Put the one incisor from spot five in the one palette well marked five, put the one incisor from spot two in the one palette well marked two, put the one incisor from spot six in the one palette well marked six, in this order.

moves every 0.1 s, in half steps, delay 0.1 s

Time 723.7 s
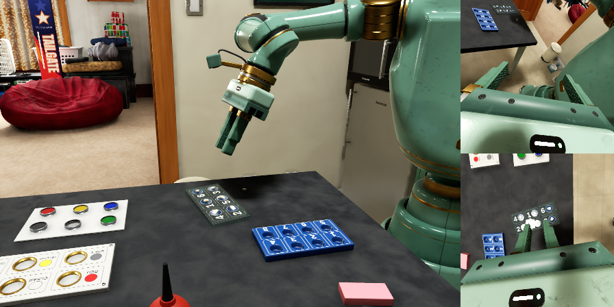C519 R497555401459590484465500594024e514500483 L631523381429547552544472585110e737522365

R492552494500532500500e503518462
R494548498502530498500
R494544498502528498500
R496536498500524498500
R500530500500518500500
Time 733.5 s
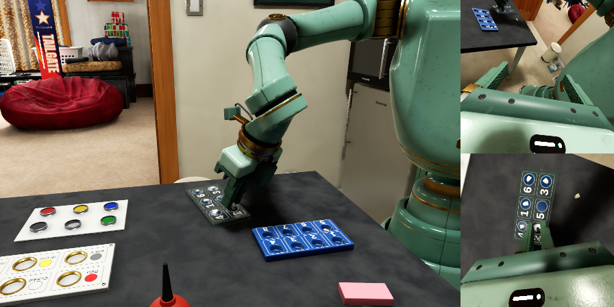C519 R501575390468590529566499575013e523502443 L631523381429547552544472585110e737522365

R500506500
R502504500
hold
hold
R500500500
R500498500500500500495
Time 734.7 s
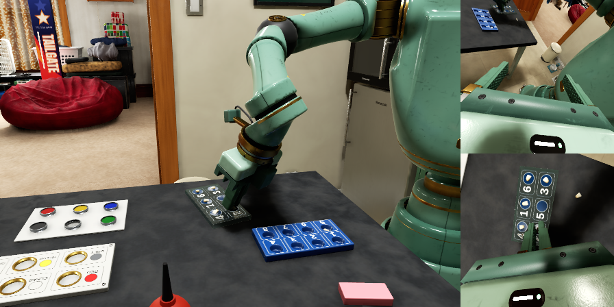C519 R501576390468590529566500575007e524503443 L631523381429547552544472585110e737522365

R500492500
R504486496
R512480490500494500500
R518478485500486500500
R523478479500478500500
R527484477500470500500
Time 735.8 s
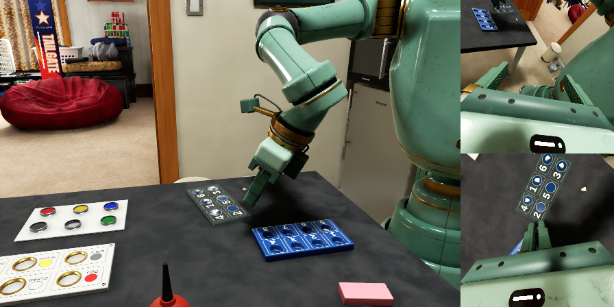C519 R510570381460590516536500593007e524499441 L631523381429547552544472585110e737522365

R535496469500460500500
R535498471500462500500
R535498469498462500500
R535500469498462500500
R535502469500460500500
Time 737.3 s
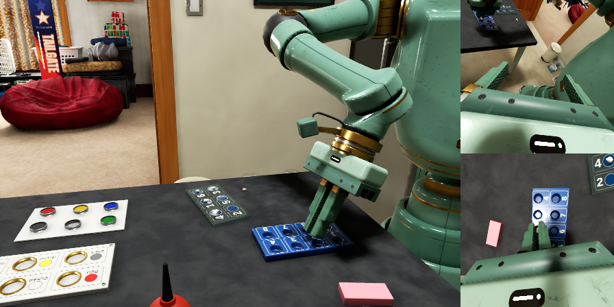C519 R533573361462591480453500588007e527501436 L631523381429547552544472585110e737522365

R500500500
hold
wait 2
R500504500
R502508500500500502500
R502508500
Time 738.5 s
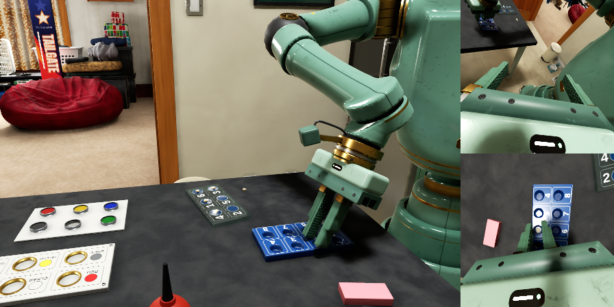C519 R534575360462590480453500588018e528502435 L631523381429547552544472585110e737522365

hold
R498492504
R494484508500498500500
R482480515500492500500
R471480525500486500500
R459482535500476500500
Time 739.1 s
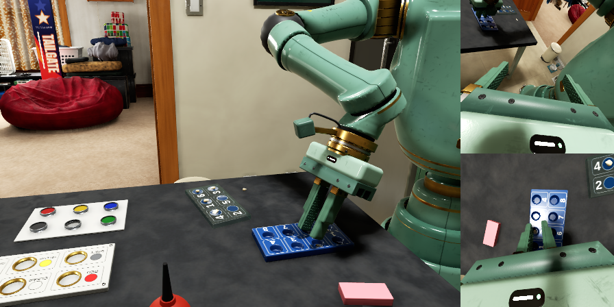C519 R531573363463590479450500587018e526501438 L631523381429547552544472585110e737522365

R453484541500466500500
R449488542500462500500
R449492544500462500500e470484575
R447494546500462500500
R449494544500462500500
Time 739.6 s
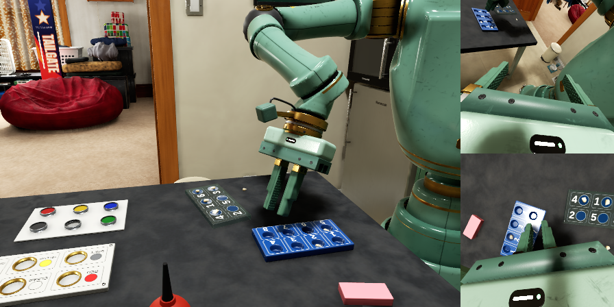C519 R519570373471590468426500567018e517497455 L631523381429547552544472585110e737522365

R451496545500462500500
R449500546500462500500
R449502546500462500500
R449502546500462500500
R451500545500462500500
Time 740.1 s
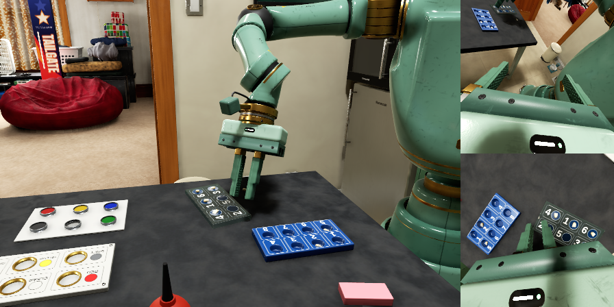C519 R505569385484590460408500538018e514496474 L631523381429547552544472585110e737522365

R449502546500460500500
R449504546500460500500
R451506547500462500500
R457506543500464500500
R461508539500468500500
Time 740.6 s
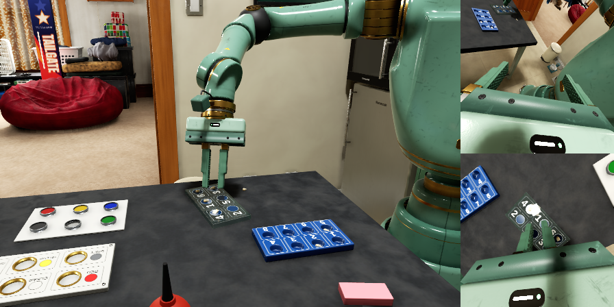C519 R492571396498590457400500505018e514495484 L631523381429547552544472585110e737522365

R467508531500474500500
R471508527500480500500
R479510519
R486512516500496500500
R492508508
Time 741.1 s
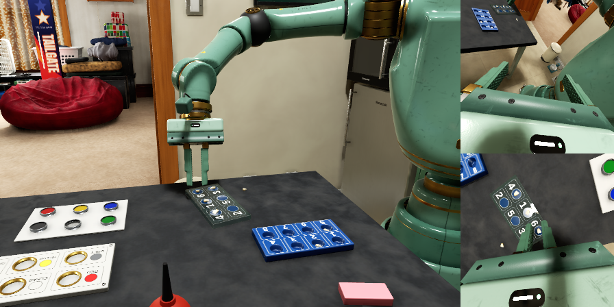C519 R485573403506590457401500487018e514497486 L631523381429547552544472585110e737522365

R498504504
hold
hold
hold
R504502500500498500500
R506502500500496500495
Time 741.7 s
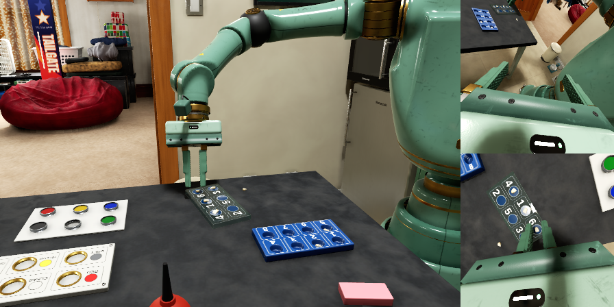C519 R484574404506590457401500487018e514497486 L631523381429547552544472585110e737522365

R506504500
R504506502
R502508502
R500508500
R500506500
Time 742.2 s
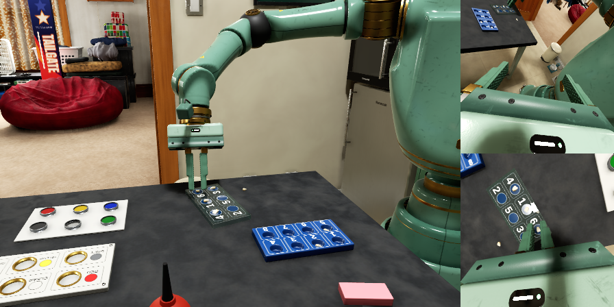C519 R485576404507590457401501485013e514498486 L631523381429547552544472585110e737522365

hold
hold
hold
R502500500500500500495
hold
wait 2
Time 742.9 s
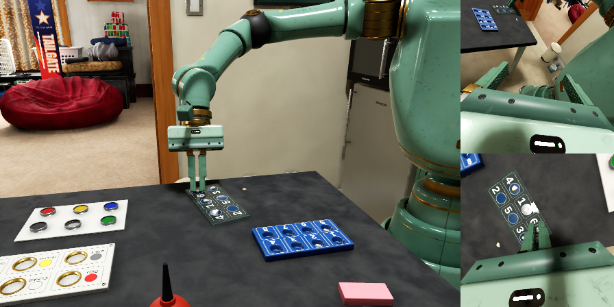C519 R485577404507590457401500485007e514498486 L631523381429547552544472585110e737522365

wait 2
R502494500
R504486496
R516478486
R533474475500502500500
R549476463500506500500
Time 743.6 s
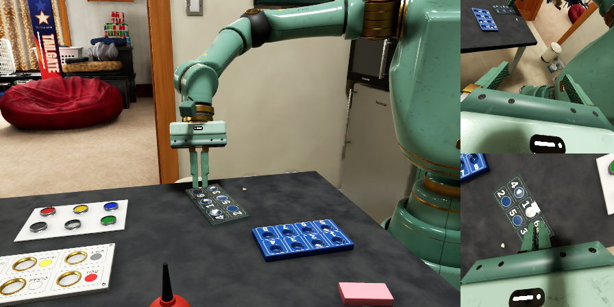C519 R487574402507590457401500485007e514497486 L631523381429547552544472585110e737522365

R561480454500510500500e498486488
R572484444500512500500
R578488442502514500500
R580494442502514500500
R578496440500514500500
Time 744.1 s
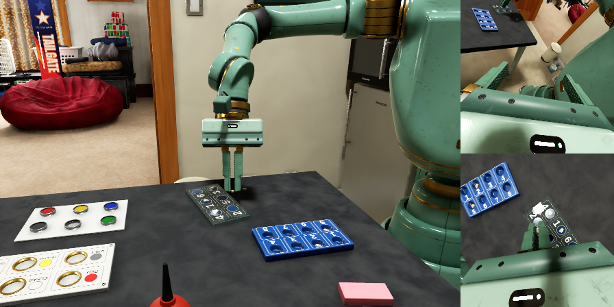C519 R505570389502591458400500495007e514495481 L631523381429547552544472585110e737522365

R578500440500514500500
R578502442500514500500
R574506446500512500500
R565508452500510500500
R553510462500508500500e512504446
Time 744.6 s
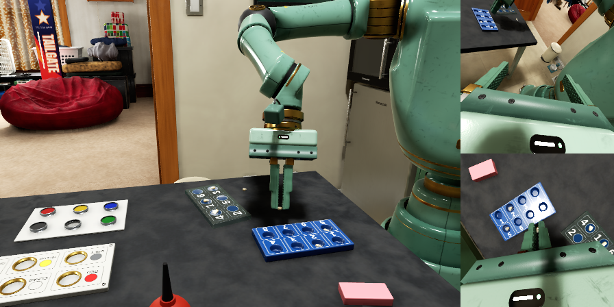C519 R524570374497591458400500507007e515496467 L631523381429547552544472585110e737522365

R543510469500508500500
R529510479
R516512488
R508508496 L500498502
hold
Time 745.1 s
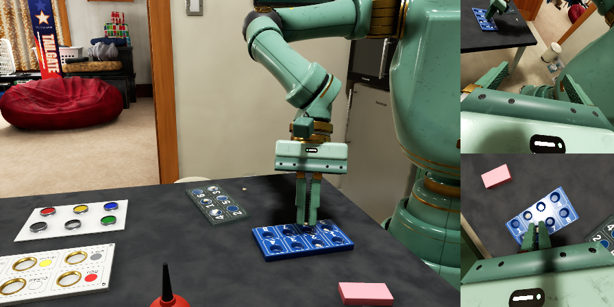C519 R533573368495591459401500511007e517498457 L631523381429547552544472585110e737522365

R500500500
R500500500
hold
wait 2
R504504502
R506508502
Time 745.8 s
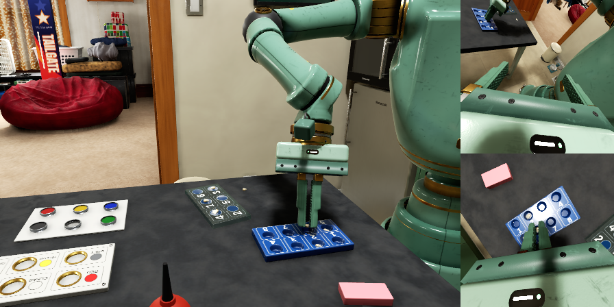C519 R533574368495591458401500511007e517498457 L631523381429547552544472585110e737522365

R506508502
R502506502500500500511
hold
hold
hold
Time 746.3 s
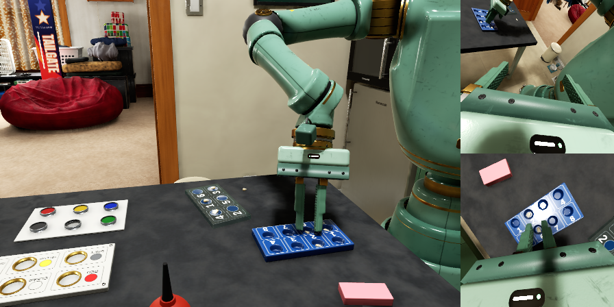C519 R534576369495591458401500511018e517499457 L631523381429547552544472585110e737522365

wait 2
R500490500
R502478502500500500540
R504458508500506500540
R510444516500514500537
R517436533500522500500
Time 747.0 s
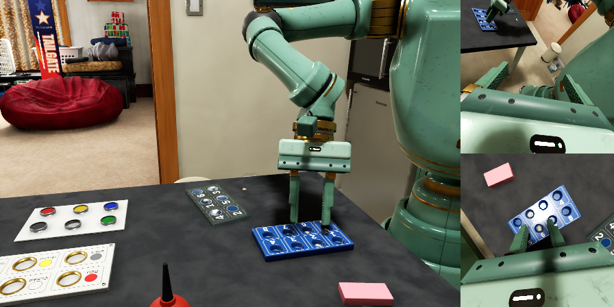C519 R534571369495591459401500512054e517497458 L631523381429547552544472585110e737522365

R523434545500526500500
R525446547500526500500
R523464543500522500500
R517478531500514500500
R511488520500508500500
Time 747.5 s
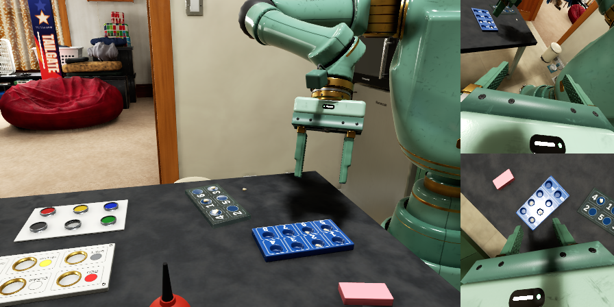C519 R539557379486591460405500532060e515491465 L631523381429547552544472585110e737522365

R506494510
R502498504502502500500
hold
R500500500
hold
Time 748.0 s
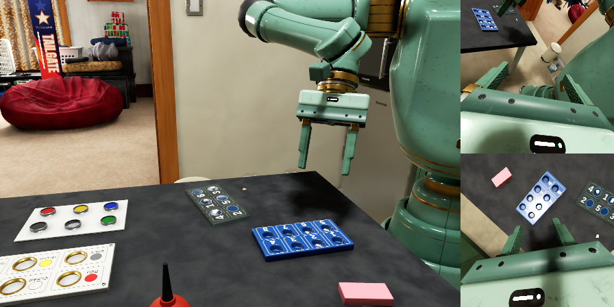C519 R540555382484591461407500536060e515491466 L631523381429547552544472585110e737522365

hold
hold
hold
hold
hold
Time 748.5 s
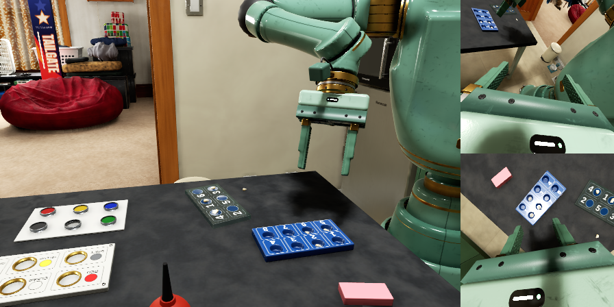C519 R540556382484591461407500536060e515491466 L631523381429547552544472585110e737522365

hold
hold
hold
hold
hold
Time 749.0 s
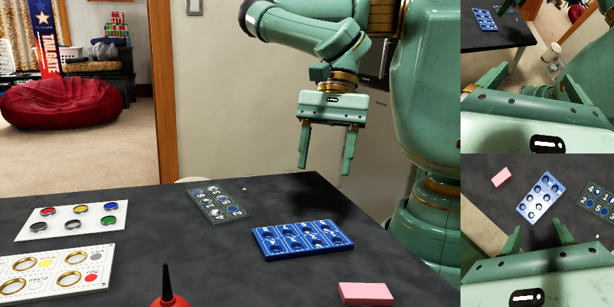C519 R540556382484591461407500536060e515491466 L631523381429547552544472585110e737522365

done
